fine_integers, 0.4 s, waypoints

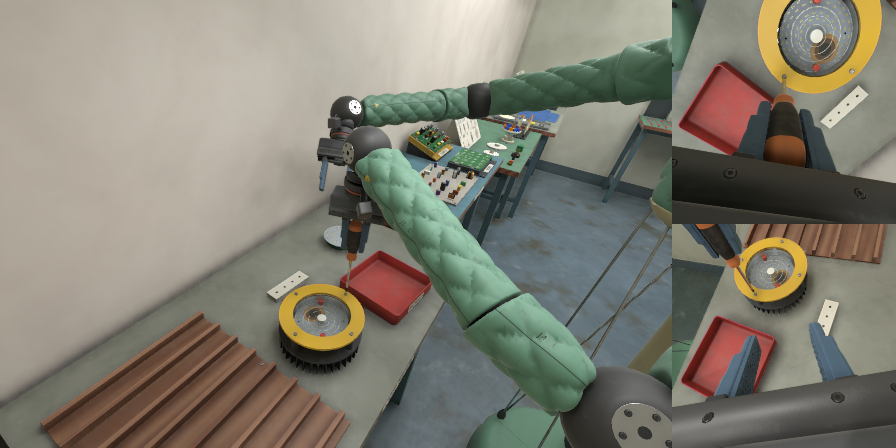R 833 -240 266, 8 70 -71, 99 -10 0, 50. L 782 -55 229, 0 0 -100, 98 -20 0, 27. Base. Camera 841 551 658, -2 -85 -53, -100 -3 9
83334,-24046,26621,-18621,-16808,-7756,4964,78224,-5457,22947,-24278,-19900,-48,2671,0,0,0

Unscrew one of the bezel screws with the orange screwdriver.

83339,-24092,26608,-18619,-16804,-7758,4964,78150,-5463,22998,-30443,-7834,29,14,-8,-9,-3
